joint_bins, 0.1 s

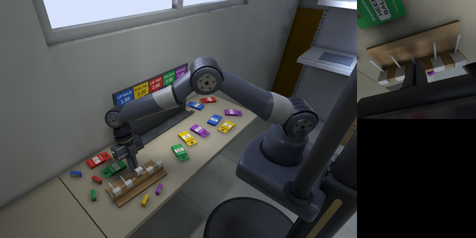R joints -43 70 43 14 80 43, 450 436 72, -32 3 -95, -7 -100 -1, 4. Torso joints 541. Base. Camera -53 747 737, 54 -60 -59, -73 -68 2

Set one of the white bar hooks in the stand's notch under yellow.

130 119 136 125 126 103 0 128 128 128 128
